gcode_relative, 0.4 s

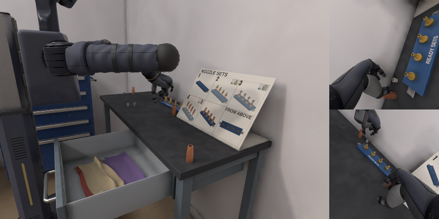R 528 -73 888, 0 0 -100, 99 13 0, 17, tips 15 24 124, 15 69 125, 6 44 74, -10 41 66, -21 39 60. L 742 159 879, 33 23 -92, -82 55 -16, 15, tips 15 -26 125, 15 -68 126, 6 -43 74, -10 -40 66, -22 -39 60. Base. Camera 4 -938 1147, 52 80 -30, 84 -54 3

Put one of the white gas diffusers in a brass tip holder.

T1 G91 G1 X0.0 Y0.0 Z0.0 A0.0 B0.0 C0.0 S17.1
T2 G91 G1 X5.4 Y1.0 Z-4.5 A0.0 B0.0 C0.0 S11.8
T2 M100 (thumb) 0.1 -4.9 -0.4
T2 M100 (index) 0.2 1.1 -0.4
